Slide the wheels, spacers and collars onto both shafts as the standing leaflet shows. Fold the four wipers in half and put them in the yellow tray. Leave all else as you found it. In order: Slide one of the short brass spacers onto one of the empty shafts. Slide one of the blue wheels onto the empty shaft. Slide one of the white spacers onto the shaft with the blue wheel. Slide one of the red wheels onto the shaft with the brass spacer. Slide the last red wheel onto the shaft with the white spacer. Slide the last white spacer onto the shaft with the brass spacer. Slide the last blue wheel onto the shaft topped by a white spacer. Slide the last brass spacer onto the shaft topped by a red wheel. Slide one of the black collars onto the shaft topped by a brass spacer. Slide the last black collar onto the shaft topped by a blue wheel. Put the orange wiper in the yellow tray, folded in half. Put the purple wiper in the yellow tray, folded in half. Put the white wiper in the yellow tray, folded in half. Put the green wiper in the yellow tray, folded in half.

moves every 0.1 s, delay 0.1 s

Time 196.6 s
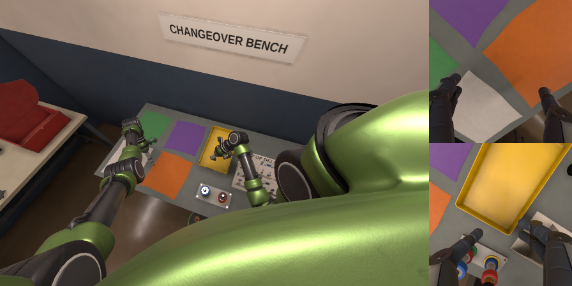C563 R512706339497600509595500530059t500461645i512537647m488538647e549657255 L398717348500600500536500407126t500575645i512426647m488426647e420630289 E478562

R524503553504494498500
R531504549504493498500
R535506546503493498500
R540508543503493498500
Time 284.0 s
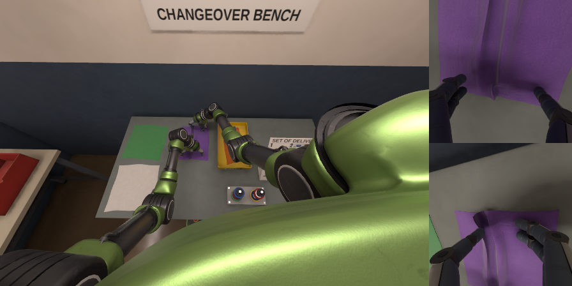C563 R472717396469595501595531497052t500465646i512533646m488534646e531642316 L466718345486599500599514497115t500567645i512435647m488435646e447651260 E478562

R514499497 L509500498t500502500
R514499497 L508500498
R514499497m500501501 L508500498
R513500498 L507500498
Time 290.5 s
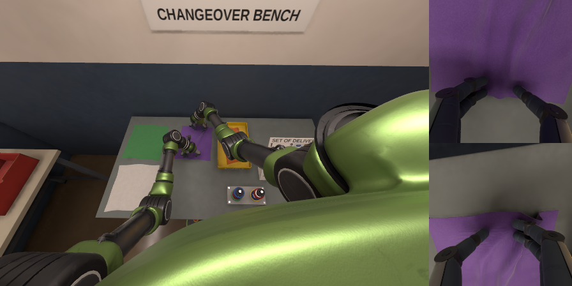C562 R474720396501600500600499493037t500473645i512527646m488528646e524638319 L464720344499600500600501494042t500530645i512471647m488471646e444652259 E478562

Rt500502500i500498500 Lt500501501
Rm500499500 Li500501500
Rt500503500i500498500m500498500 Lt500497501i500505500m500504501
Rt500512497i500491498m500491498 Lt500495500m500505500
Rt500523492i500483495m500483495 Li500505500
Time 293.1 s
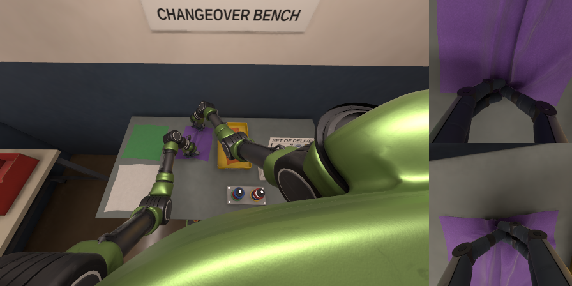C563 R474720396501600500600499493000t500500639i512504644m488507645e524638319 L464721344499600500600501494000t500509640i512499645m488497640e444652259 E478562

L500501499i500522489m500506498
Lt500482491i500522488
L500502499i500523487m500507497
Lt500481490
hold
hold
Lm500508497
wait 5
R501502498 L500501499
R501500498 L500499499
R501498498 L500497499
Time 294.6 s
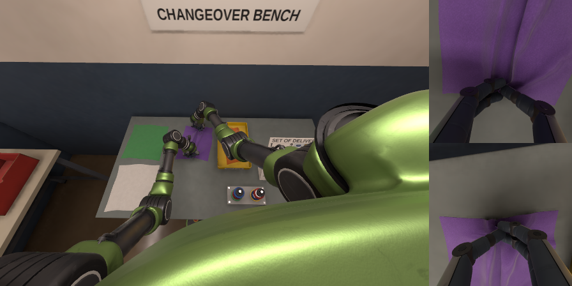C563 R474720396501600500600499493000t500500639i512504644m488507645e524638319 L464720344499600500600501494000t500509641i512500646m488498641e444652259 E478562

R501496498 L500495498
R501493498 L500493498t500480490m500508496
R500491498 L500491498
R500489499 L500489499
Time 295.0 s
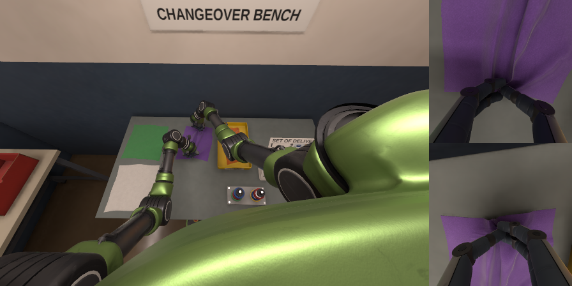C563 R474718396501600500600499493000t500500639i512504644m488506645e525639317 L464718343499600500600501494000t500508641i512500646m488498641e445652258 E478562

R500488499 L500488499t500480489m500509496
R500486499 L500487500
R500485499 L500486499
R500484499 L500484499
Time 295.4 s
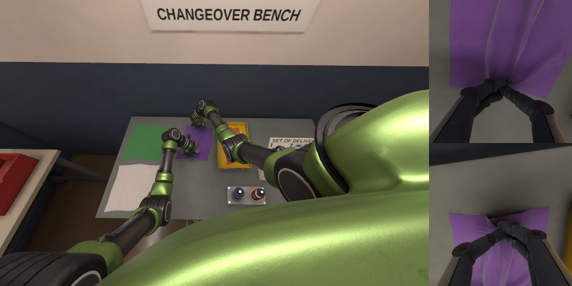C563 R474714396501600500600499493000t500500639i512504644m488506645e525640316 L464714344499600500600501494000t500508642i512500646m488498642e445652258 E478562

R500483498 L500483499
R500484499 L501484499
R500486499 L501486499
R500489499 L500489499
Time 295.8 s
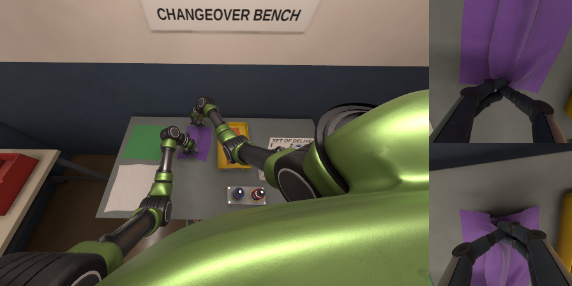C563 R474710396501600500600499493000t500500639i512504644m488506645e525640315 L464710344499600500600501494000t500508642i512500646m488498642e445652258 E478562

R500492499 L500493499
L500496499
hold
hold
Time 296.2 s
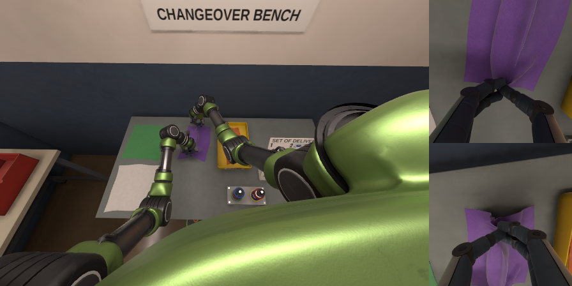C563 R474707396501600500600499493000t500500639i512504644m488506645e525641315 L464707344499600500600501494000t500508642i512500646m488498642e445652258 E478562

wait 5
L500499499
R501495499e499495502 L500495499e500496502
R501487499e499487502 L500487499e500488502
R500477499e499479502 L500477499e500479502
R500469498e499474501 L500470499e500474503
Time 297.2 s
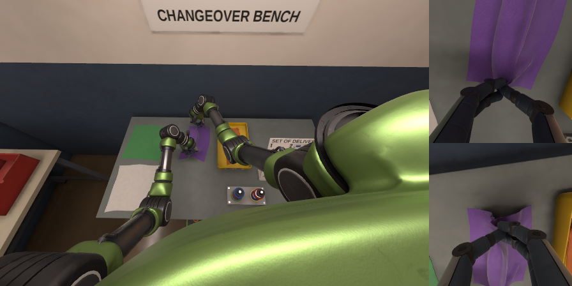C563 R474707396501600500600499493000t500500639i512504644m488506645e526641315 L464707343499600500600501494000t500508642i512500646m488498642e445652258 E478562

R500467498e499472501 L500467499e500472503
R500469498e499472502 L500469499e500472503
R500472499e499471502 L500472499e500472502
R500477499e499471503 L500478499e500472502
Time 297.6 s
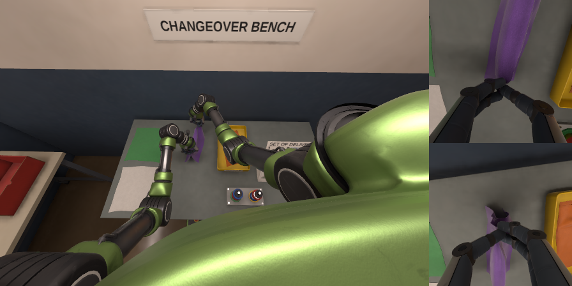C563 R474705396501600500600499493000t500500639i512504644m488506645e525641315 L464705344499600500600501494000t500508642i512500646m488498642e445652258 E478562

Re499478503 L500486499e500479502
hold
hold
hold
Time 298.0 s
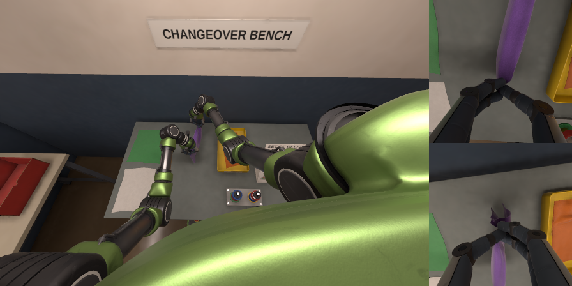C563 R474707396501600500600499493000t500500639i512504644m488506645e525641315 L464707344499600500600501494000t500508642i512500646m488498642e445652258 E478562

hold
hold
hold
hold
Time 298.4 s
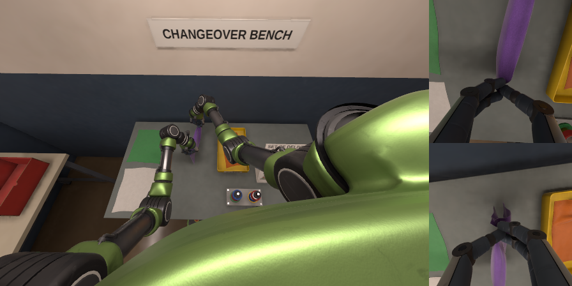C563 R474707396501600500600499493000t500500639i512504644m488506645e525641315 L464707344499600500600501494000t500508642i512500646m488498642e445652258 E478562

hold
hold
hold
hold
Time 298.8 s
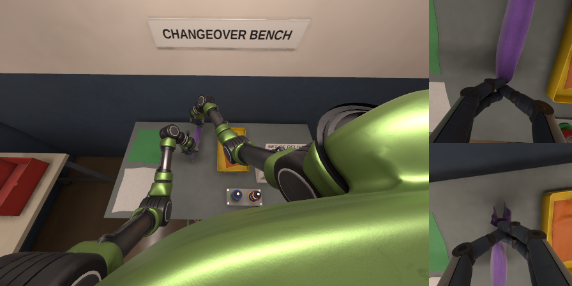C563 R474707396501600500600499493000t500500639i512504644m488506645e525641315 L464707344499600500600501494000t500508642i512500646m488498642e445652258 E478562

hold
hold
R502496498 L503498498
R505494498 L507495497
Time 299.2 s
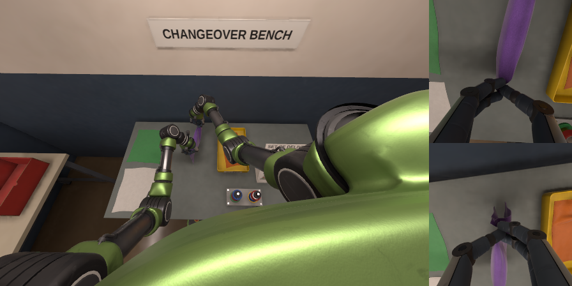C563 R474707396501600500600499493000t500500639i512504644m488506645e526641315 L464707344499600500600501494000t500508642i512500646m488498642e445652258 E478562

R510490497 L513491496
R515487496500499500500 L519488495
R519485495 L525485494
R522483495 L529483493500499499500
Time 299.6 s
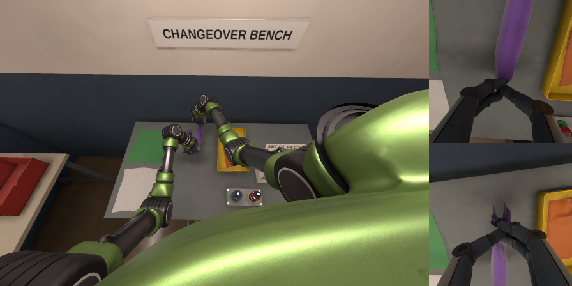C563 R479703395501600500600499494000t500500639i512504644m488506645e528643313 L469704342499600500600501494000t500508642i512500646m488498642e446652257 E478562

R525483494500499500500 L533483492
R527483494 L535484492
R527485493500499500500 L537485492
R527487493500499500500 L537487492500499500500
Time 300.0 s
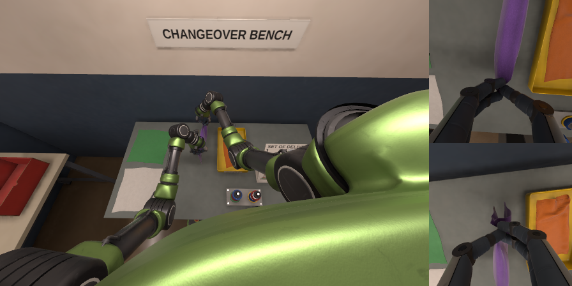C563 R487698393501600500600499495000t500500639i512504644m488506645e532645309 L481698340499600500600501495000t500508642i512500646m488498642e449653256 E478562

R526490494 L536489492
R525492494500499500500 L533493492500499499500
R522494494 L529495493
R519496495500499500500 L525497494
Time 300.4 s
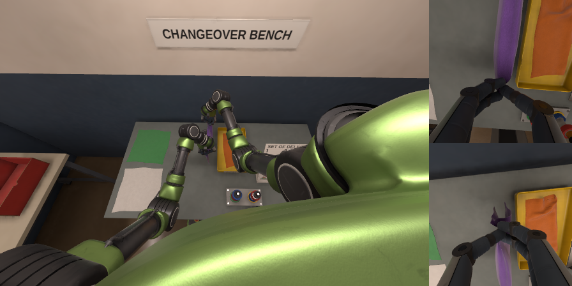C563 R496695391500600501600500496000t500500639i512504644m488506645e535647307 L492696338500600500600500496000t500508642i512500646m488498642e452653256 E478562

R514498495 L519497495
R509499497 L513498496
R505499498
hold
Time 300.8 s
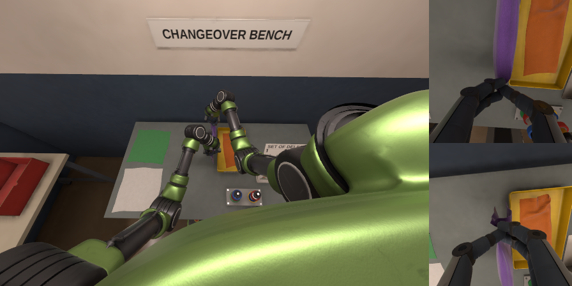C563 R500695390500600501600500496000t500500639i512504644m488506645e537648305 L498695337500600500600500496000t500508642i512500646m488498642e453652256 E478562

hold
L500500499
hold
hold
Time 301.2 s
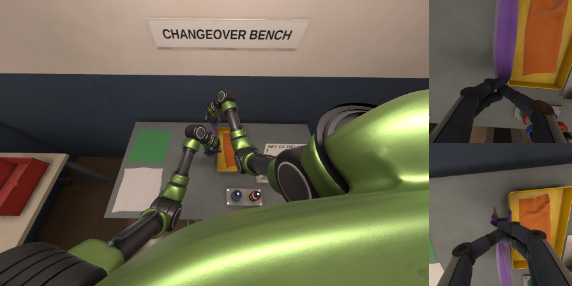C563 R500695390500600500600500496000t500500639i512504644m488506645e537648305 L498695337500600500600500496000t500508642i512500646m488498642e453652256 E478562

L500499498
hold
hold
hold
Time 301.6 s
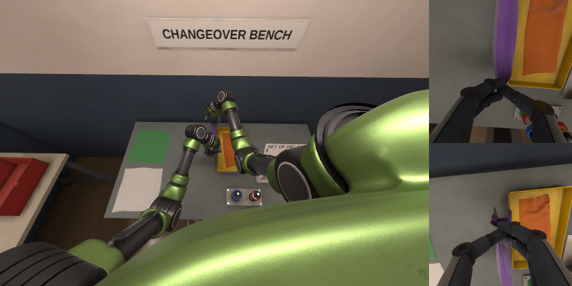C563 R500695390500600500600500496000t500500639i512504644m488506645e537648305 L498695337500600500600500496000t500508642i512500646m488498642e453652256 E478562

R499499498 L499499498
hold
hold
R499499499
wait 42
R503500499 L503500498
R508500499 L508500498
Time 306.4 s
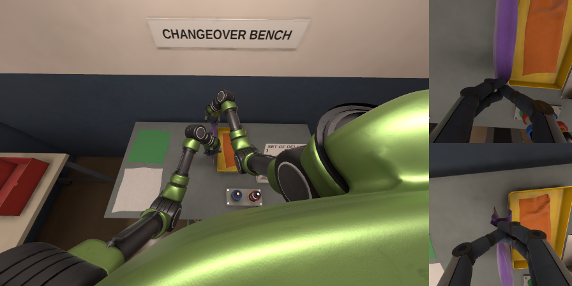C563 R500695390500600500600500496000t500500639i512504644m488506645e537648305 L498695336500600500600500496000t500508642i512500646m488498642e453652256 E478562

R514501498 L514501498
R519502498 L518502498
R521505498 L520505498
R521507499 L521508498
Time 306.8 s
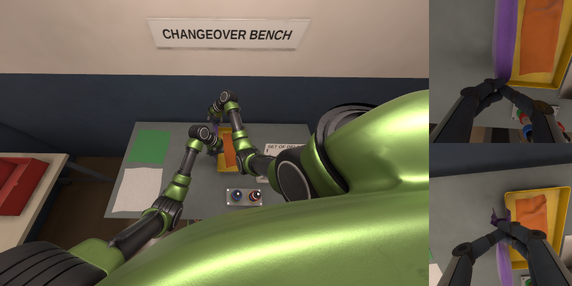C563 R505696390500600501600500496000t500500639i512504644m488506645e539649304 L503696336500600500600500496000t500508642i512500646m488498642e455652257 E478562

R518512499 L518512498
R515515499 L515516498
R513517498 L513517499
R513517498 L513518499
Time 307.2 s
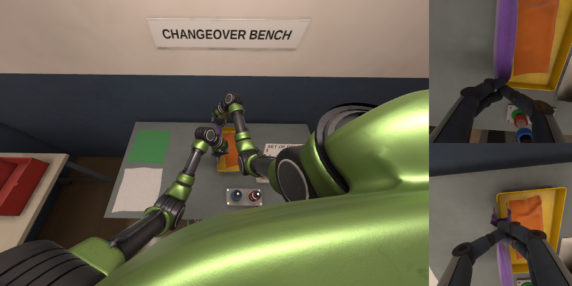C563 R511701390500600500600500497000t500500639i512504644m488506645e541650303 L509701336500600500600500496000t500508642i512500646m488498642e457651257 E478562

R514517498500500499500 L514517498500500498500
R515516499500500498500 L515517498500499497500
R516516499500500496500 L515515498500499496500
R516515499500500496500 L516515498
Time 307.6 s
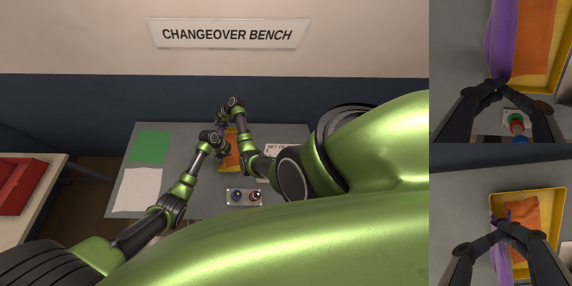C563 R516707390502600500600498497000t500500639i512504644m488506645e542650303 L514707336502600499600498497000t500508641i512500646m488498642e458651258 E478562

R516514498500500496500 L517514498500500497500
R517513498500500497500 L517513498500500497500
R518513498500500497500 L517513499501500496500
R518513499500500496500 L517513498501500496500
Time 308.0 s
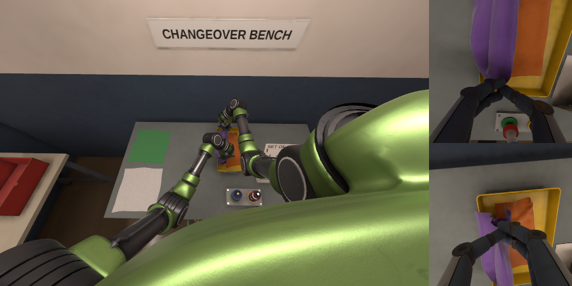C563 R522712389506600500600494497000t500500639i512504644m488506645e543650303 L520712336505600499600495497000t500508641i512500646m488498642e460650260 E478562

R517513499501500496500 L518514498501501496500
R516513499501500496500 L517514498500500496500
R517514498500500496500 L516514498500500496500
R517514498500500496500 L516515498500500496500
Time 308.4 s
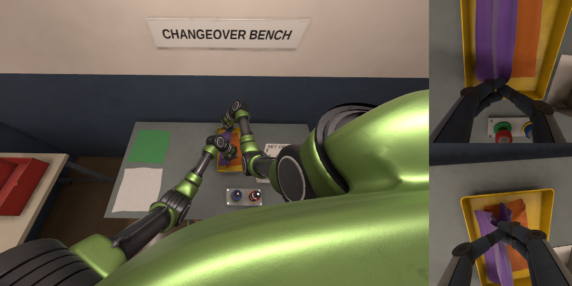C563 R527716389510600500599490497000t500500639i512504644m488506645e544650302 L526716335509600499600491497000t500508641i512500646m488498642e462649261 E478562

R516514499500500496500 L516515498500500496500
R516514499 L516515499500500496500
R516515499500500497500 L516515498500500496500
R516515498500500497500 L516515499501500496500
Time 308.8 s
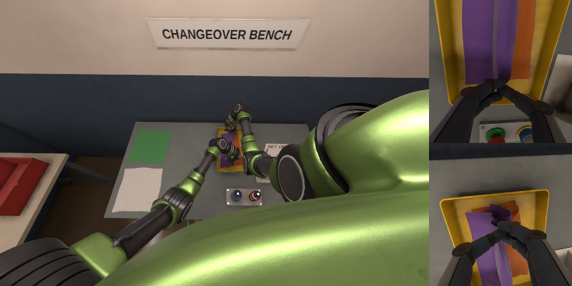C563 R533721389514599500599486497000t500500639i512504644m488506645e545650303 L531722335514599499599486497000t500508641i512500646m488498642e464648263 E478562

R516515498500500496500 L516515498
R516514498501500496500 L516515498500500497500
R516514499 L517514498500500497500
R516514498500500497500 L516514498500500497500
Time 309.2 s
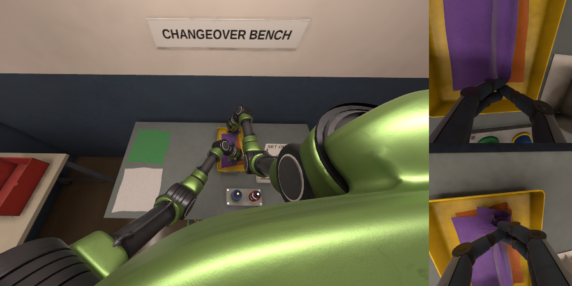C563 R539727389518598500598482497000t500500639i512504644m488506645e546649304 L538728335518598499598482497000t500508641i512500646m488498642e468644267 E478562

R515513499 L515512499
R513510499500500498500 L512511498500500498500
R510507499 L510507499
R507505499 L507505498
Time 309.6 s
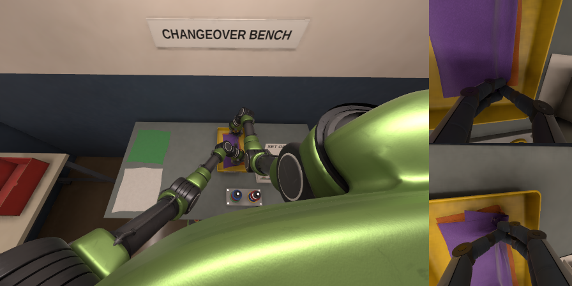C563 R544732389520598499598480497000t500500639i512504644m488506645e547649305 L542732335520598499598480497000t500508641i512500646m488498642e472641271 E478562

L504502498
R502501499500500499500
hold
hold
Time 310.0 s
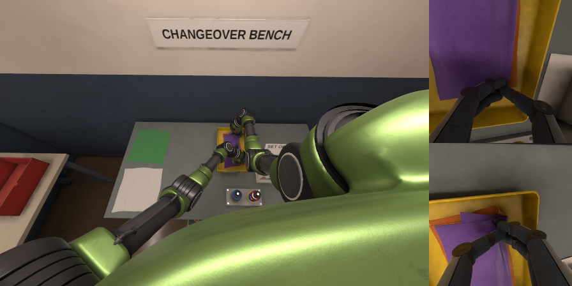C563 R546733389521598499598479497000t500500639i512504644m488506645e548649306 L544733335520598499598480497000t500508641i512500646m488498642e473640272 E478562

hold
hold
R496494498500500501500 L496495499
R491489498 L492490499
R485483498500500502500 L486483499500500501500
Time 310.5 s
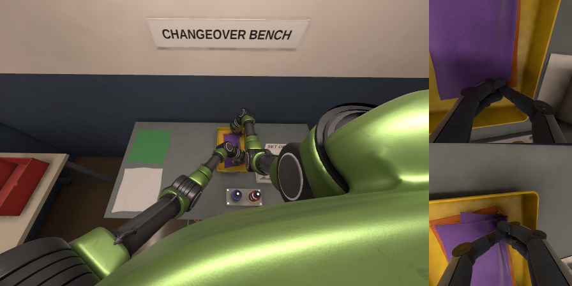C563 R545732389520598499598480497000t500500639i512504644m488506645e547649305 L543732335520598499598480497000t500508641i512500646m488498642e472641271 E478562

R481478499501500503500 L481478498500500503500
R479475499500500504500 L479475498500500504500
R479473499500500504500 L478474498500500504500
R479473499500500504500 L478474499500500504500
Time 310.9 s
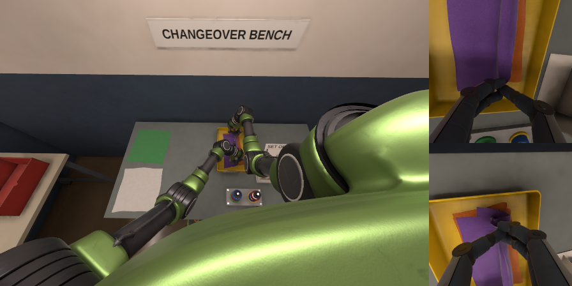C563 R538724389517599500599483497000t500500639i512504644m488506645e546650303 L537724335517599499599483497000t500508641i512500646m488498642e467646265 E478562

R479473499500500504500 L479473499500500504500
R479473499500500504500 L479473499500500504500
R479473499500500504500 L479473498500500505500
R479473499500500504500 L479473499500500505500
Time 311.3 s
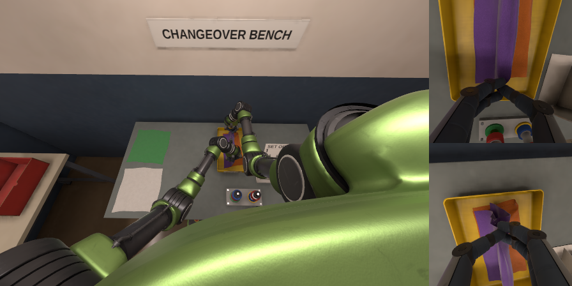C563 R531715389512599500599488497000t500500639i512504644m488506645e545650302 L529715335512599500599488497000t500508641i512500646m488498642e463649261 E478562

R479473499500500505500 L479473499500500505500
R479473499500500505500 L479473499500500505500
R479473500500500505500 L479474499500500505500
R478474499500500504500 L478475499500500505500
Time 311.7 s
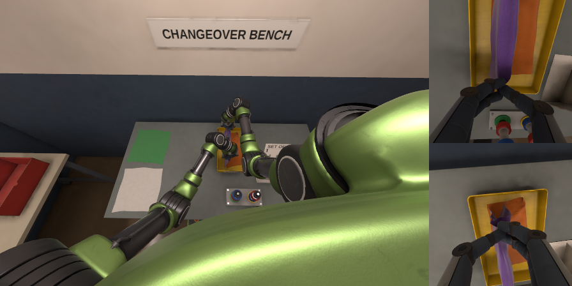C563 R524706389507600500600493497000t500500639i512504644m488506645e544650302 L522706336507600500600493497000t500508641i512500646m488498642e461650259 E478562

R477475500500500504500 L477476499500500504500
R475477499500500504500 L475477499500500504500
R474479499500500504500 L473479499500500504500
R471483499 L471484499
